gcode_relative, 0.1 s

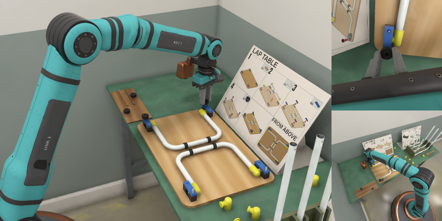R 842 201 766, 0 0 -100, -96 -27 0, 24. Camera 138 -903 1546, 36 76 -54, 90 -44 -1

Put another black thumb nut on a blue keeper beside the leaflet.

G91 G1 X0.0 Y0.0 Z0.0 A0.0 B-0.2 C-11.0 S0.3
